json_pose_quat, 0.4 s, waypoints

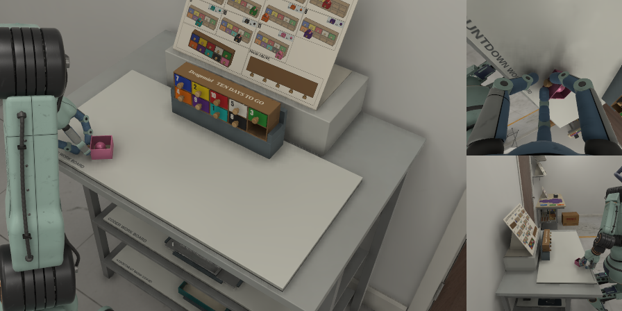R 279 251 834, 29 -29 -91, 64 -65 41, 22, tips 0 -19 147, 16 10 147, -16 9 147. Base. Camera -250 -589 1732, 57 43 -70, 63 -78 3
{"arm": {"position": [0.279, 0.251, 0.834], "rotation": [0.191, 0.905, 0.370, 0.082], "gripper": 0.022, "thumb": [0.000, -0.019, 0.147], "index": [0.016, 0.010, 0.147], "middle": [-0.016, 0.009, 0.147]}, "base": [0.000, 0.000, 0.000]}

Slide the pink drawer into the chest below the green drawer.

{"arm": {"position": [0.280, 0.250, 0.831], "rotation": [0.191, 0.905, 0.370, 0.083], "gripper": 0.007, "thumb": [0.000, -0.011, 0.146], "index": [0.010, 0.006, 0.146], "middle": [-0.009, 0.006, 0.146]}}
